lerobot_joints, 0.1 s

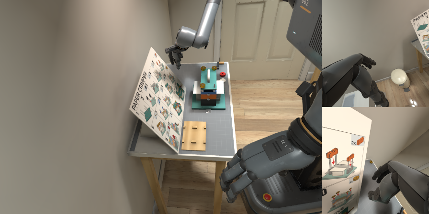R joints 71 75 -96 115 53 -87 141, 539 -342 943, 0 0 -100, 25 -97 0, 34, tips 17 21 123, 26 72 125, 6 72 124, -13 40 66. L joints -25 87 38 105 -92 67 -172, 478 427 1158, 0 0 -100, -100 -1 0, 96, tips 17 13 122, 29 -106 123, 6 -107 125, -18 -107 121. Torso joints 727. Base. Camera 634 648 1609, 2 -72 -69, -98 11 -14
{"right_j1.pos": 70.6, "right_j2.pos": 74.5, "right_j3.pos": -96.3, "right_j4.pos": 114.9, "right_j5.pos": 53.4, "right_j6.pos": -87.0, "right_j7.pos": 140.6, "right_grip.pos": 36, "right_thumb_x.pos": 16.9, "right_thumb_y.pos": 21.4, "right_thumb_z.pos": 123.3, "right_index_x.pos": 25.8, "right_index_y.pos": 71.8, "right_index_z.pos": 124.9, "right_middle_x.pos": 5.6, "right_middle_y.pos": 72.5, "right_middle_z.pos": 124.3, "right_ring_x.pos": -13.1, "right_ring_y.pos": 40.5, "right_ring_z.pos": 66.3, "left_j1.pos": -25.4, "left_j2.pos": 87.4, "left_j3.pos": 38.0, "left_j4.pos": 104.7, "left_j5.pos": -91.7, "left_j6.pos": 67.0, "left_j7.pos": -172.2, "left_grip.pos": 100, "left_thumb_x.pos": 16.9, "left_thumb_y.pos": 12.7, "left_thumb_z.pos": 122.0, "left_index_x.pos": 29.1, "left_index_y.pos": -106.0, "left_index_z.pos": 123.5, "left_middle_x.pos": 5.6, "left_middle_y.pos": -106.9, "left_middle_z.pos": 124.6, "left_ring_x.pos": -18.0, "left_ring_y.pos": -107.0, "left_ring_z.pos": 121.0, "t1.pos": 727.3, "forward.pos": 0.0, "left.pos": 0.0, "turn_left.pos": 0.0}

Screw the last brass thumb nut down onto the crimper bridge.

{"right_j1.pos": 68.1, "right_j2.pos": 79.8, "right_j3.pos": -98.4, "right_j4.pos": 112.8, "right_j5.pos": 48.9, "right_j6.pos": -79.2, "right_j7.pos": 135.8, "right_grip.pos": 36, "right_thumb_x.pos": 17.1, "right_thumb_y.pos": 21.1, "right_thumb_z.pos": 123.3, "right_index_x.pos": 25.8, "right_index_y.pos": 72.1, "right_index_z.pos": 124.6, "right_middle_x.pos": 5.6, "right_middle_y.pos": 72.5, "right_middle_z.pos": 124.3, "right_ring_x.pos": -13.3, "right_ring_y.pos": 40.4, "right_ring_z.pos": 66.4, "left_j1.pos": -25.4, "left_j2.pos": 87.4, "left_j3.pos": 38.1, "left_j4.pos": 104.8, "left_j5.pos": -91.8, "left_j6.pos": 67.0, "left_j7.pos": -172.1, "left_grip.pos": 100, "left_thumb_x.pos": 16.8, "left_thumb_y.pos": 12.7, "left_thumb_z.pos": 122.0, "left_index_x.pos": 29.1, "left_index_y.pos": -106.0, "left_index_z.pos": 123.5, "left_middle_x.pos": 5.6, "left_middle_y.pos": -106.9, "left_middle_z.pos": 124.6, "left_ring_x.pos": -18.0, "left_ring_y.pos": -107.0, "left_ring_z.pos": 121.0, "t1.pos": 727.8, "forward.pos": 0.0, "left.pos": 0.0, "turn_left.pos": 0.0}
